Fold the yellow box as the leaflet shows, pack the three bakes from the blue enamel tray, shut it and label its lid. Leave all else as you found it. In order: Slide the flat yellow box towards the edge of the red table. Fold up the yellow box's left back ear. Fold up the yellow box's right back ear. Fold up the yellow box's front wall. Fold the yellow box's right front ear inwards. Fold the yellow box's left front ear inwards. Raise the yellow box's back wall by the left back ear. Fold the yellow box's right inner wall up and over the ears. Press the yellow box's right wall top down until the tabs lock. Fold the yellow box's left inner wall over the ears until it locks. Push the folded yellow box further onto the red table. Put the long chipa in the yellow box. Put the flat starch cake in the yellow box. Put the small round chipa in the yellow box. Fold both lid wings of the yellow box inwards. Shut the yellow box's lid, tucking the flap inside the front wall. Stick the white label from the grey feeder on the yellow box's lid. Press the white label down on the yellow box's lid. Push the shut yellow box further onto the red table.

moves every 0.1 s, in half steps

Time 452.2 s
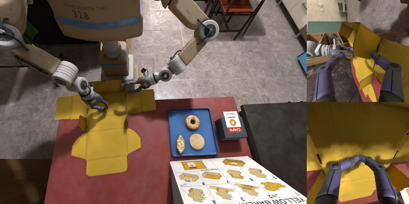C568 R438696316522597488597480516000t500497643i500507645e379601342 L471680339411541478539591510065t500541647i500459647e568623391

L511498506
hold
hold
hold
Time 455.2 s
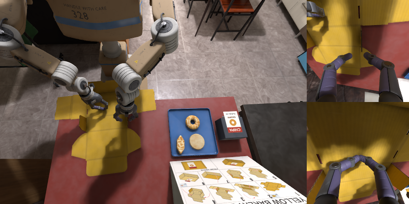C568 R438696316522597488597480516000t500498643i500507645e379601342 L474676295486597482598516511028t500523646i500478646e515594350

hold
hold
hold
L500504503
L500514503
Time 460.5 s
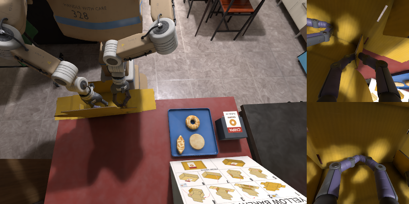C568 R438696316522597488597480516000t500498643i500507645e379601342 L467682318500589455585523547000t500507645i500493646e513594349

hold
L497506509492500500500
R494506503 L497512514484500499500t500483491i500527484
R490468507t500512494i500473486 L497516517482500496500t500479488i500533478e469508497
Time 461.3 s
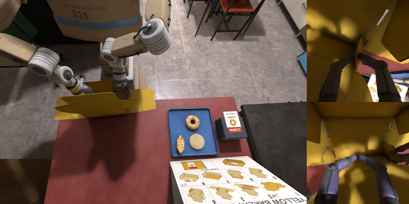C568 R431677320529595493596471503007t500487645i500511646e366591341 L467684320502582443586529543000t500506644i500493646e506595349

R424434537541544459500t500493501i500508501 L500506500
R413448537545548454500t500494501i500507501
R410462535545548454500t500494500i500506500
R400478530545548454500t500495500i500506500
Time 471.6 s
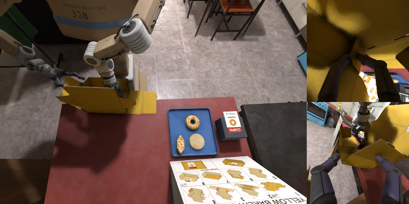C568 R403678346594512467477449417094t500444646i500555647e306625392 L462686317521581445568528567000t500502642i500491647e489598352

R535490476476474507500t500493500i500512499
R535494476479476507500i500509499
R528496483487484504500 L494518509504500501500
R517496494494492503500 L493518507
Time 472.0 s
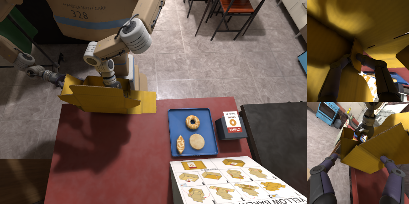C568 R408677342597511476488438422110t500439646i500566645e309627386 L463686317521581445567528568000t500502642i500490647e490598352

Ri500499501
Ri500498502
Ri500496502
Ri500495502
Rt500502500i500492502
R504506507507504499500i500492501 L493516507506504503500
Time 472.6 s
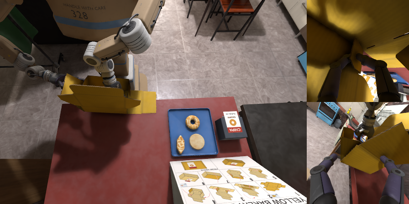C568 R408677342597511476488438423110t500439646i500566646e310627386 L463686317522581445567528568000t500502641i500490647e489598352

R500516514514514497500t500501500i500493502 L494514506510508504500
R496520518520518497500t500510501i500481502 L496512504511510503500
R492518517521518496500t500516501i500473502 L499510504510512501500
R480508514523514494500t500523500i500464499 L501508501510512501500
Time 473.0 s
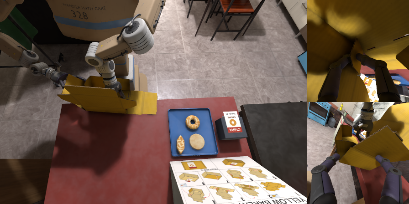C568 R406682345593511466476449417084t500449647i500549648e309630390 L462687317517584449571525565000t500502642i500490647e493597351

R468498510523512494500t500523497i500467495 L503506500510510501500
R458488509520510494500t500492499i500514499 L503506500510510501500
R458484509517506494500i500529500 L503504500510510501500
R473486504510504496500t500482500i500533500
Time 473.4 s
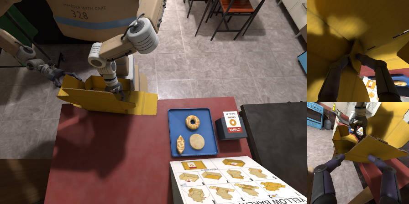C568 R398680346591513461468462413071t500454647i500541648e305625395 L463687317513587453575522562000t500502641i500490647e496596350

Ri500513499
Rt500498500i500501500
Ri500497500
Ri500497500
Ri500497500
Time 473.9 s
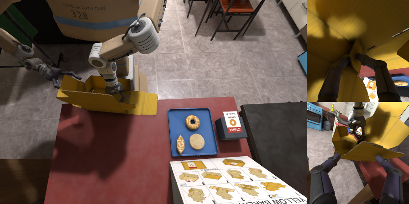C568 R396680346591513460467464413090t500447646i500553647e304625396 L463687317513587453576522561000t500502641i500490647e497595350

R503498503
R504498510500502500500
R509498517500506500500
R510500527500510500500
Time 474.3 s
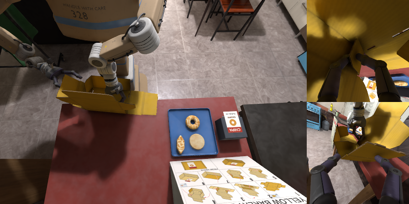C568 R397680348590513458464464414088t500447646i500552647e304625397 L463687317513587453576522561000t500502641i500490647e497595350

R516500532499512501500t500498500i500502500
R530494529490506504500 Lt500484491i500537475
R544484518480496509500t500495500i500505500
R554480505475490512500i500506500e511512477
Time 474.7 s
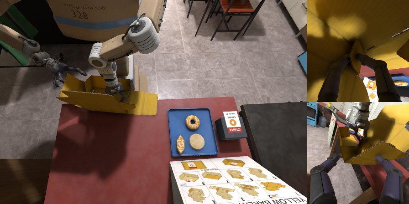C568 R402679353588512455463457417093t500445646i500554647e305628398 L463687317513587453576522561000t500502641i500490647e497596350

R557484500472488514500i500506500e515514470
R552492498473488513500t500497500i500506500
R547496498479488510500i500505500
R531498497486492506500
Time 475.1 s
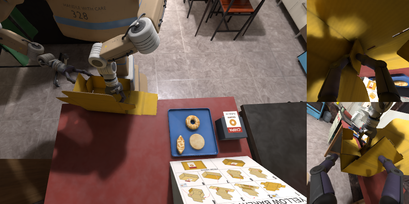C568 R414677352591512460475439425105t500440646i500562647e309631393 L463687317513587453576522561000t500502641i500490647e497596350

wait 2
Ri500499500
hold
Ri500498500
Rt500503500i500496500
R499496496500498500500i500495500 L501508504501498501500
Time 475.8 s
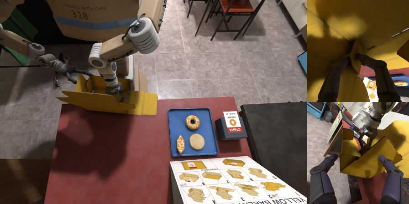C568 R414677352591512461476438426105t500440646i500562646e310632392 L463687317513587453576522561000t500502641i500490647e497596350

R494494489500496500500t500502500i500495501 L500508503501494501500
R493494484499494499500t500510501i500483502 L500508503501490501500
R491492483499494499500t500520500i500470500 L500508503503490500500
R491492483499494499500t500513501i500481501 L500508503503492500500
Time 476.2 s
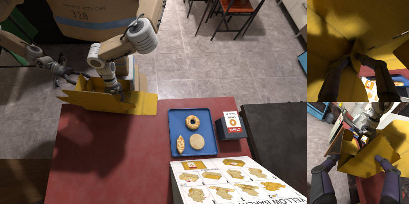C568 R413676349593511464478438425080t500450647i500547648e309630391 L462687317516588454572522566000t500502641i500490647e495596350

R491494483499494499500t500507499i500492499 L501506501501492501500
R494496483499492499500t500503499 L501506501500490500500
R494498483499490501500t500501499i500501499 L501508501500490500500
R493498482499490501500t500511499i500491498 L500508503501490501500
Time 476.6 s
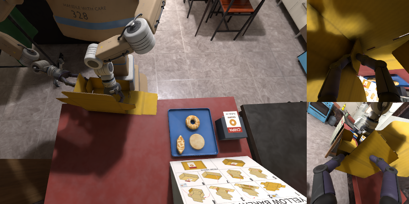C568 R411676345595510469482437424064t500457646i500538647e309629389 L462687316519587455568522570000t500502641i500490647e493597351

R491498480500490500500 L501508504501490501500
R493498482500490500500i500493499 L501508504503490500500
R493496482500490500500t500507500i500496500 L501506504503492500500
R496496482500492500500 L500506503501492501500
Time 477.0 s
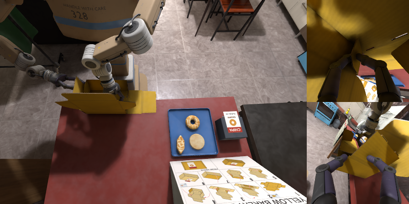C568 R408676341597510476487437423048t500466646i500530646e310627386 L462687316522588457563521575000t500502642i500490647e491598351

R494496483500492500500i500499501 L500506503501490501500
R497496489499494501500i500501501
Rt500501500
Ri500502500
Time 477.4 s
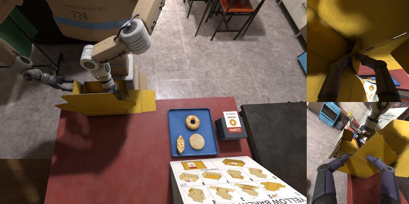C568 R407676338597510480491437423045t500468646i500530646e310627384 L462687316523588458560522577000t500502642i500490647e490598352

hold
Ri500502500
hold
hold
R500498508500502500500t500499500i500502500
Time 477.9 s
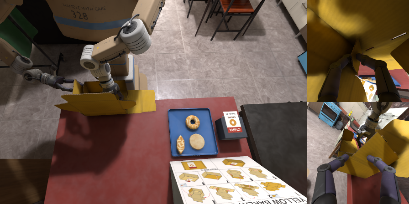C568 R407676339597510480491437423046t500468646i500531646e310627384 L462687316523588458560522577000t500502642i500490647e490598352

R497498514501506501500t500497500i500504500
R496500518501508501500t500495500i500505500
R496500518501506501500t500495500i500505500
R496500516501504501500t500493500i500507500
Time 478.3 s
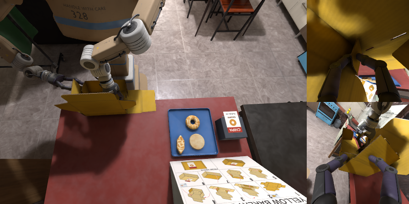C568 R406676341596511476488438423055t500464646i500536646e308626387 L462687316523588458560522577000t500502642i500490647e490598352

R497500511i500507500
R497500506500502500500t500494500i500509500
Rt500496500i500508500
R499498501t500495500i500509500
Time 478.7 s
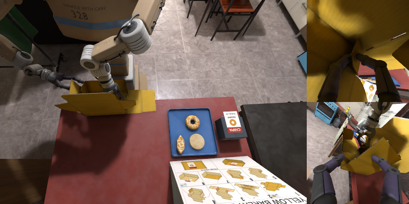C568 R405677342596511474487438423070t500457646i500544646e308626388 L462687316523588458560522577000t500502642i500490647e490598352

Rt500495500i500508500
R499498501t500495500i500508500
Rt500494500i500508500
R499498501t500495500i500507500
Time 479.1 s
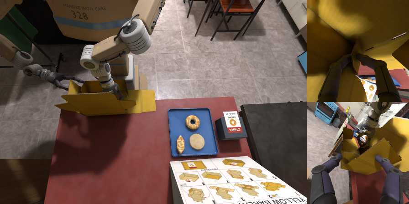C568 R404677342596511474487438423086t500451646i500554646e308626388 L462687316523588458560522577000t500502642i500490647e490598352

Rt500494500i500507500
R499498501
Rt500494500i500505500
R500498503t500496500
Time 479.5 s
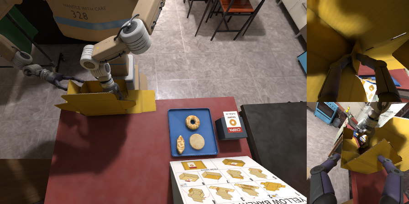C568 R404677342596511474487438423099t500445646i500560646e307625388 L462687316523588458560522577000t500502642i500490647e490598352

Rt500497500
R510496501
R523494500i500499500
R530494498i500498500
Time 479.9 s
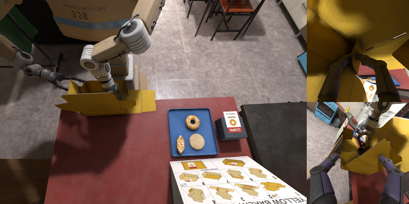C568 R406677342596511474487438423103t500442646i500562646e308626388 L462687316523588458560522577000t500502642i500490647e490598352

R530496496i500497500
R520496497i500497500
Ri500497500
Ri500497500
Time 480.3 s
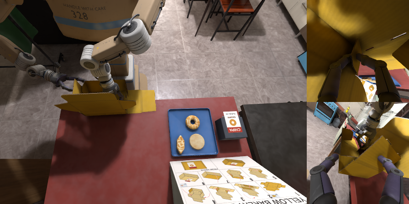C568 R409676341596511474487438423100t500442646i500559646e309628386 L462687316523588458560522577000t500502642i500490647e490598352

R503498503t500499500
Rt500504500i500491501
Rt500500499i500499500
Rt500502500i500497500
R506496500499498501500t500504501i500491501
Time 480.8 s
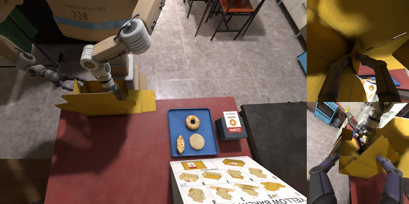C568 R409676341596511474487438423096t500443646i500556646e310628386 L462687316523588458560522577000t500502642i500490647e490598352

R508496500t500513501i500479500
R510498499500496503500t500523500i500465498
R510498499500496503500t500526498i500462494
R510498499499496504500t500515499i500478497
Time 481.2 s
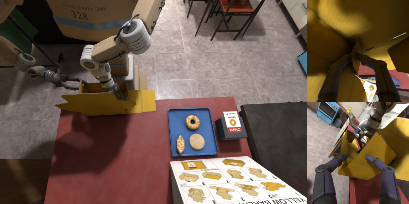C568 R411676341596512476489438423049t500463646i500528646e310628385 L462687316523588458560522577000t500502642i500490647e490598352

R508498500t500514496i500485495
R510498499499496504500t500505498i500498499
R513498498500494506500t500501499i500505501
R511498497499494507500t500486502i500522504
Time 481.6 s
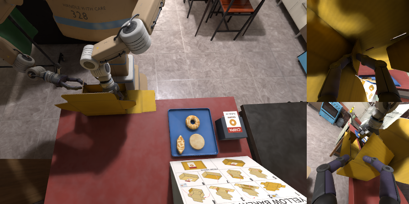C568 R412676340597515479494437423034t500470644i500520642e310627384 L462687316523588458560522577000t500502642i500490647e490598352

R513496496497492506500t500494502i500515504
R513496496497490509500t500490501i500522503
R513496496499488513500t500499500i500513502
R517498497506484525500i500511501e510468459
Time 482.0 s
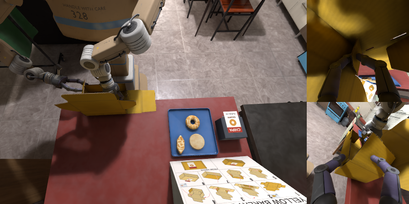C568 R413676339597520484501435424064t500460646i500541646e311625381 L462687316523588458560522577000t500502642i500490647e490598352

R521500498513478541500t500501500i500504501
R523498500513484555500t500506499i500488499
R520498503508492564500t500513498i500474497
R518498507502498566500t500520496i500464492
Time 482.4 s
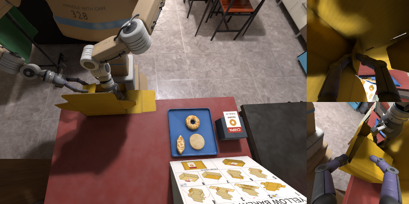C568 R417677339582557496532448421049t500467645i500533646e315615369 L462687316523588458560522577000t500502642i500490647e490598352

R516500504499500566500t500519496i500468492
R516502501499500569500t500510498i500483496
R514502500498502568500t500510498i500491499e618434403
R511502500493498558500t500502500i500502502e620438421
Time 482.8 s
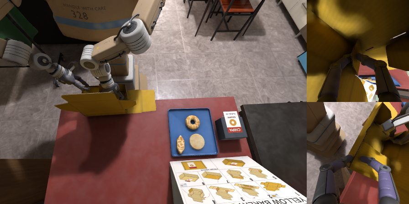C568 R419679340548587495552467421016t500479643i500512641e331605352 L462687316523588458560522577000t500502642i500490647e490598352

R506502500490494550500t500497502i500510505e613448443
R501502501489490543500t500480503i500528506
R499504501489486537500t500491503i500516505
R497504503488484533500t500482501i500525502
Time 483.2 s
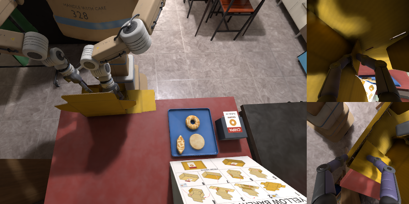C568 R418680339523597491566478428047t500467646i500531647e351596343 L462687316523588458560522577000t500502642i500490647e489598352

R497504503486482531500t500495500i500513500
R496508499485474530500t500488500i500522499e579468491
R496512496483464528500t500497500i500514499e574466497
R499512493485464519500t500497500i500510499e545482500 Le500502500
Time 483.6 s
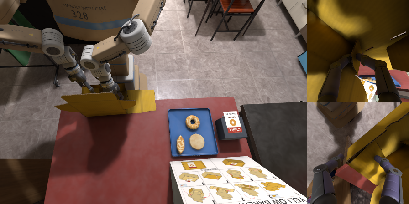C568 R417682338506598482583485447078t500457646i500552646e366589341 L462687316523588458560522577000t500502642i500490647e489598352

R501512493489470509500t500503500i500501500
R503510491492476503500t500501500i500497501
R503512491493476501500t500509499i500484501
R503512491493472501500t500516497i500471498
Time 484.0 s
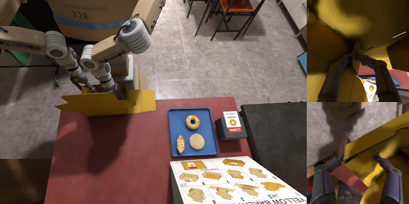C568 R418684336508597477592484465069t500462646i500547646e368590341 L462687316523588458560522577000t500502642i500490647e489597352

R503512491492470500500t500521496i500466496
R501514490491466497500t500511498i500481498
R503516489490464496500t500521496i500484497
R504516490491468497500t500520496i500488497
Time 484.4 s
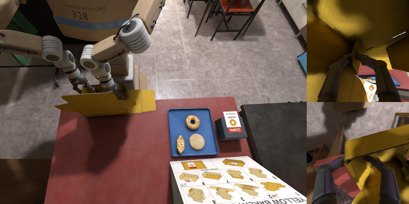C568 R417688334515595474598482489036t500472645i500524644e363593341 L462687316523588458560521577000t500502642i500490647e489598352

R504512493493474501500t500523494i500488497
R506510494494484506500t500517496i500489498
R507508496497492509500t500513497i500495499
R507506499499496510500t500508499i500499501
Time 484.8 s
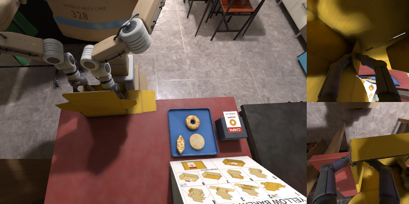C568 R416690332512596473599488500021t500479644i500517643e363594341 L463687316524587458559521578000t500502642i500490647e489598352

R506504500497498511500t500509498i500502501
R504504499497498511500t500513496i500498500
R503504500499498510500t500514495i500493498
R503504500500498508500t500518492i500482493e524496498
